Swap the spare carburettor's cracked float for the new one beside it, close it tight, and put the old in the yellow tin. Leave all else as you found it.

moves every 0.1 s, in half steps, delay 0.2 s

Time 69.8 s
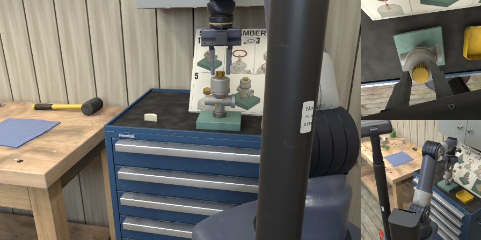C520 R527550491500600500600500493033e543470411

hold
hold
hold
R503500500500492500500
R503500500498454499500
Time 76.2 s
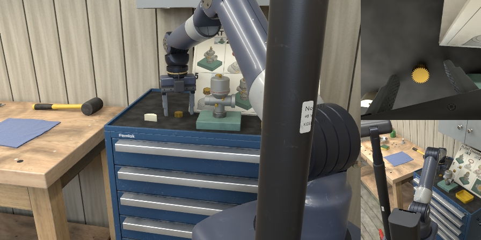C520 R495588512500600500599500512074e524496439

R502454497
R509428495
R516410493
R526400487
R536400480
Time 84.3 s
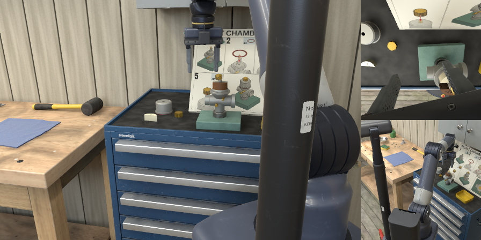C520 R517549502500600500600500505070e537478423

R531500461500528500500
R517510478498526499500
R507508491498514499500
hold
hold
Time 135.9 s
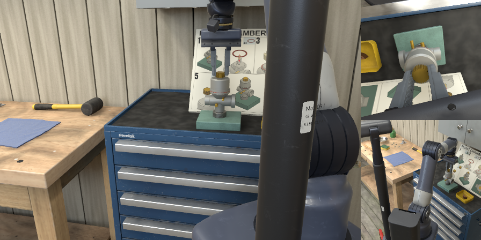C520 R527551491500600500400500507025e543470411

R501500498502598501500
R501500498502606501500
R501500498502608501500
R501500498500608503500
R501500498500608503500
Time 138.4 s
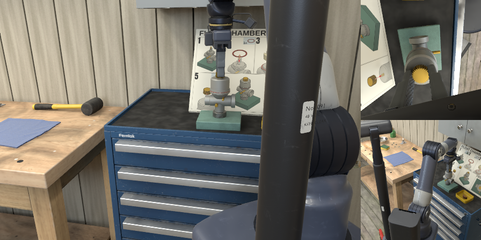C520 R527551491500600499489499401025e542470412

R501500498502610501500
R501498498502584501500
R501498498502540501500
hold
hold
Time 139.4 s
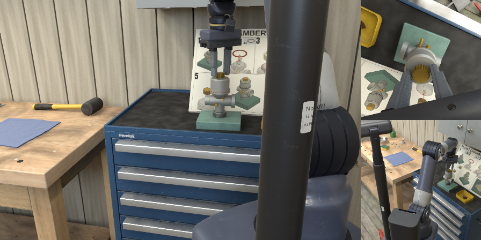C520 R527551491500600500410500456033e543470411

R501500498501454498500
R501500498501414498500
R501498498500396500500
R501498498498392499500
R501500498498392499500
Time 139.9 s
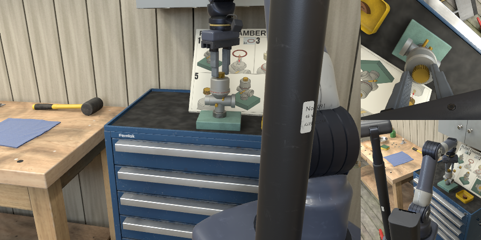C520 R527551491500600500430500429033e543470411

R501500498500392500500
R503498500500392500500
R501498498500392500500
R501500498498392499500
R501500498498392499500
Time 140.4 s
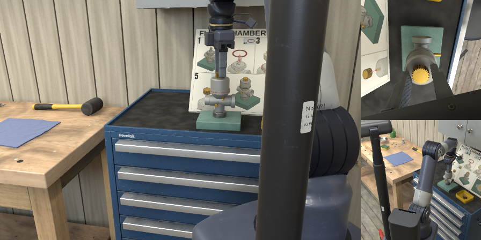C520 R527551491500600500524500403033e543470411

R500500500500392500500
R501498498500392500500
R501498498500392500500
R501498498500392500500
R501500498501390498500
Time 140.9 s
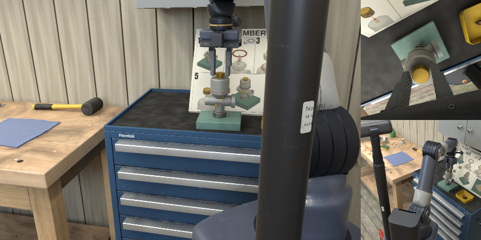C520 R527551491500600500596500472033e543470411

R501500498501394498500
R501498498498394499500
R501498498498392499500
R501500498500392500500
R501500498500392500500
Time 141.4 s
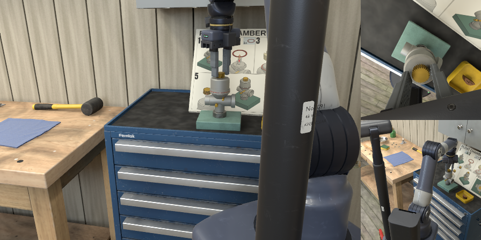C520 R527551491500600500574500567033e543470411

R501498498501394498500
R500498500501394498500
R501498498498392499500
R501500498498390499500
R501500498500392500500
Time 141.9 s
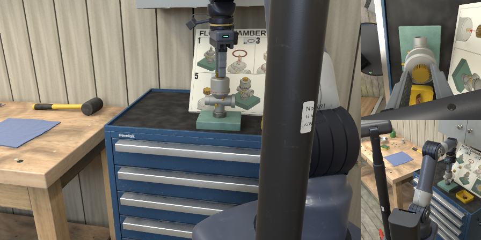C520 R527551491500600500481500598033e543470411

R501498498500392500500
R501498498501394498500
R501500498501400498500
R501500498500438500500
R503498500500478500500
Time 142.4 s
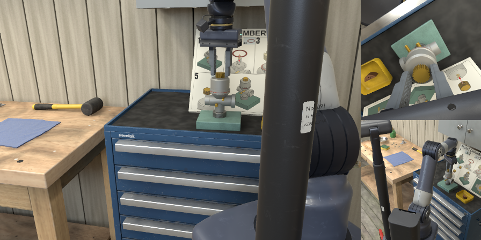C520 R527551491500600500406500534033e543470411

hold
hold
R501500498500502500467
hold
hold
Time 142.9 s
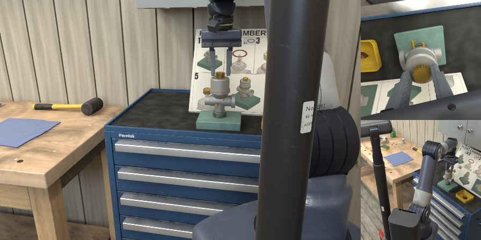C520 R527551491500600500400500506033e543470411

R501500498500500500500
R501500498500506500500
R501500498500546500500
R501500498499586502500
R501500498500604503500
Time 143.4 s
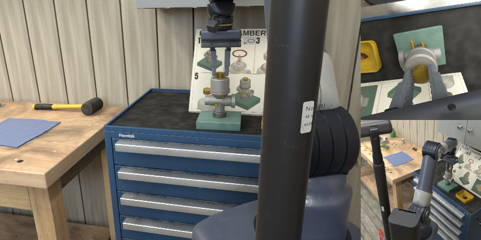C520 R527551491500600500400500509025e542470411

R501500498502608501500
R501500498502608501500
R501500498502610501500
R501500498502608501500
R501500498502608501500
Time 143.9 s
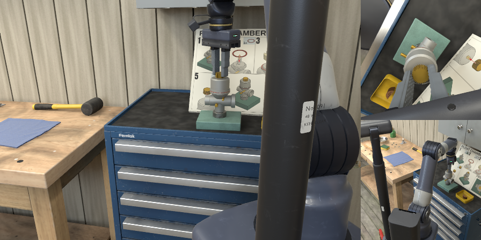C520 R527551491500600500448500585025e542470411

R501500498502608501500
R501500498502608501500
R501500498502608501500
R502500497502606501500
R502500497502608501500
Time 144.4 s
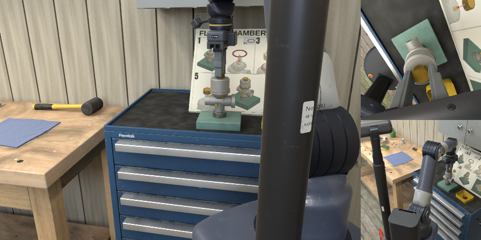C520 R527551491500600500547500588025e542470411

R502500497502610501500
R502500497502608501500
R501500498499606502500
R501500498499608502500
R501500498502606501500
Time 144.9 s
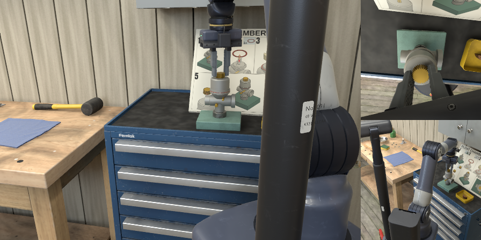C520 R527551491500600500600500506025e543470411

R501500498502608501500
R501500498502608501500
R501500498502610501500
R501500498502608501500
R501500498502608501500
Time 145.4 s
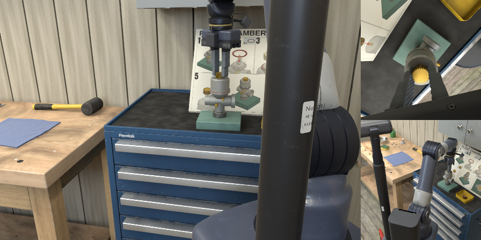C520 R527551491501600500557499418025e542470412

R501500498503608502500
R501500498503610502500
R501500498502608501500
R501500498500608500500
R501498498500598500500
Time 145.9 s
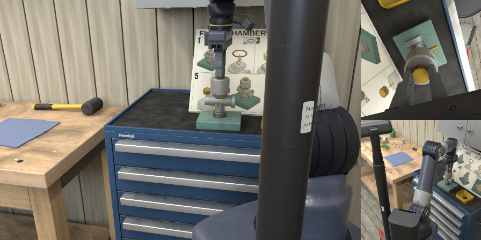C520 R527551491500600500459500409025e543470411

R501498498500562500500
R501498498500522500500
hold
hold
R501498498500500500510
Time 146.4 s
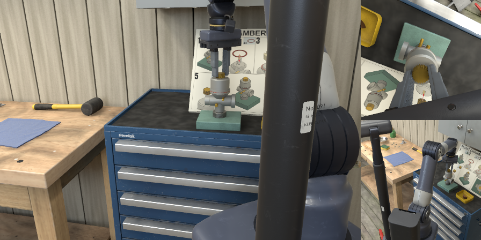C520 R527551491500600500410500456025e543470411

R501498498500500500508
hold
hold
R501500498500476500500
R501500498500436500500
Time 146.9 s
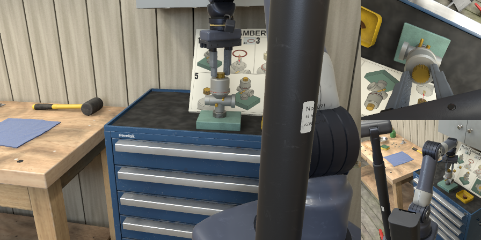C520 R527551491500600500410500456033e542470411

R501500498500408500500
R501498498500398500500
R501498498500396500500
R501500498500396500500
R501500498500396500500
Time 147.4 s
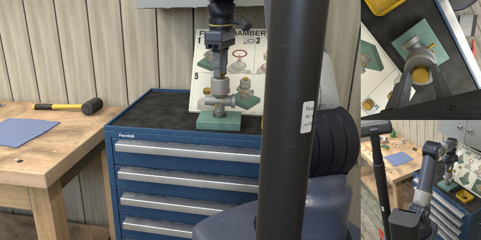C520 R527551491500600500461500408033e543470411

R501498498500398500500
R501498498501398498500
R501500498501396498500
R501500498498398499500
R501498498498398499500
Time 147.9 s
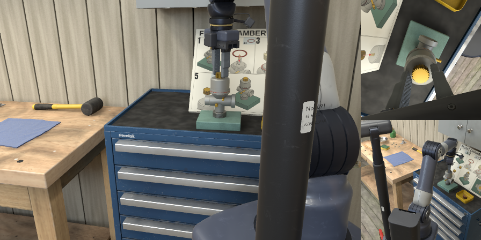C520 R527551491500600500555500417033e543470411

R501498498500396500500
R501500498500396500500
R503500500498398499500
R501500498500396497500
R501498498500422500500
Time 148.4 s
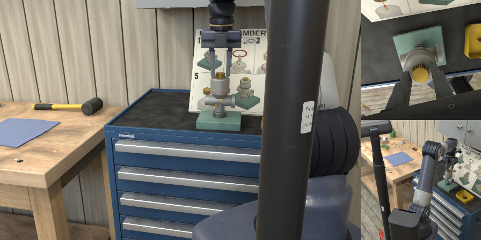C520 R527551491500600500600500500033e543470411

R501498498500462500500
hold
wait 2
R501498498500500500467
hold
hold
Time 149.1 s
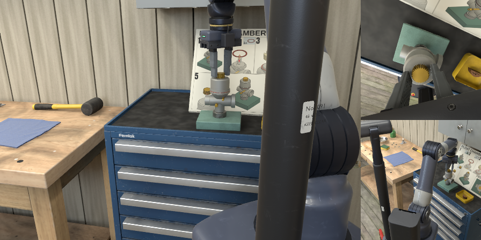C520 R527551491500600500590500544033e543470411

hold
hold
hold
R500500500500524500500
R500500500502566501500
R501500498502594501500
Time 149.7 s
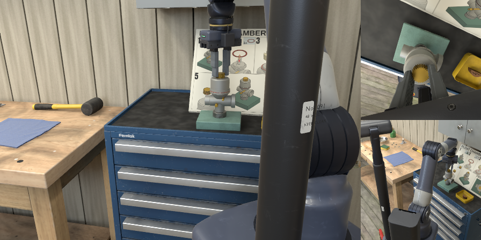C520 R527551491500600500590500544025e543470411

R503500500502602501500
R503500500502602501500
R503500500502602501500
R503500500500604503500
R503500500500602503500
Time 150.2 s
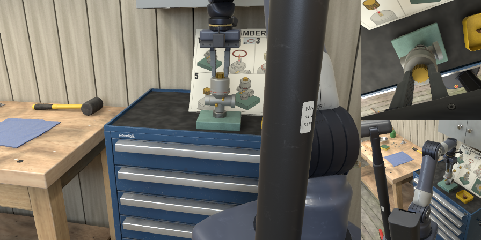C520 R526551491500600500594500465025e542470411

R503500500502594501500
R503500500502572501500
R503500500502554501500
R504500498502544501500
R504500498503536500500
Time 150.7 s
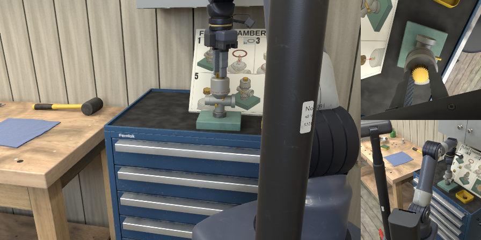C520 R526551491500600499533499406025e542470412

R504500498501528498500
R504500498500524500500
R504500498500522500500
R504498498500522500500
R504498498500522500500
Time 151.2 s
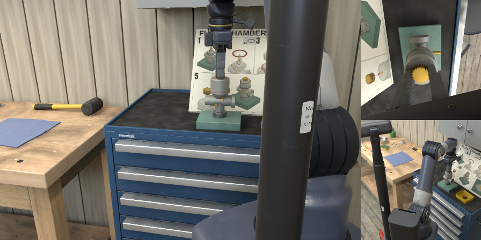C520 R526551491500600500501500400025e542470411

R504498498500522500500
R504498498500522500500
R504498498500522500500
R504498498500524500500
R504498498500524500500
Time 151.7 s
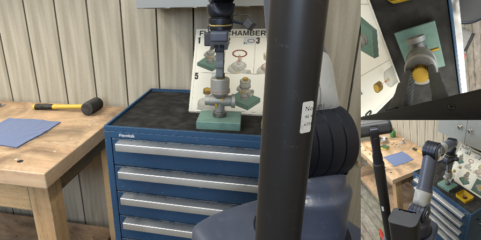C520 R526551491500600500480500402025e542470411

R504498498500524500500
R504498498500520500500
R504498498500514500500
R501498498500496500500
hold
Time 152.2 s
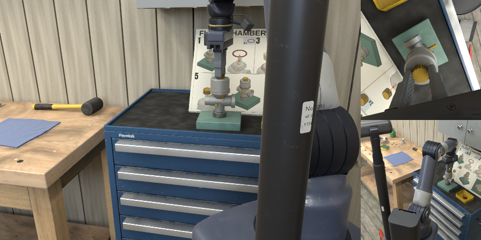C520 R526551491500600500461500408025e543470411

hold
hold
hold
R501498498500498500525
hold
hold
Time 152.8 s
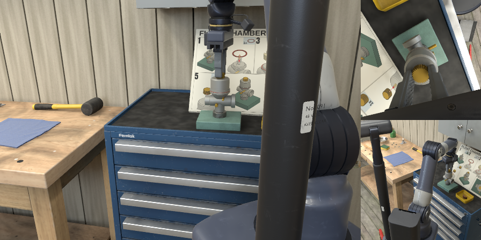C520 R526551491500600500461500408025e543470411

hold
hold
hold
R501490498
R501472498500498500500
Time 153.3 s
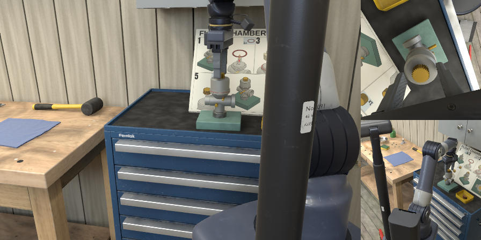C520 R526551491500600500462500407050e542470411

R502462494500488500500
R504468483500468500500
R509474463500448500500
R513476439500430500500
R517478421500422500500
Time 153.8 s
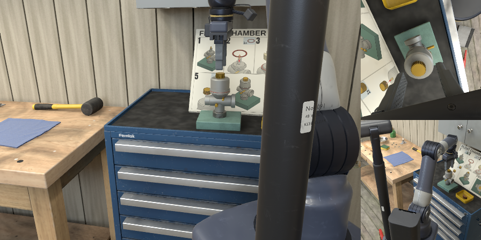C520 R527544489500600500479500402050e543469409

R518480414500418500500
R516480416500420500500
R514482424498426499500
R513486439498436499500
R509490456498452499500
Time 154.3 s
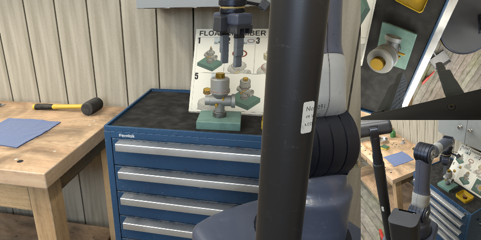C520 R531539467499600501550501413050e547463388

R507492472498470499500
R503496487500488500500
hold
R502500501
hold
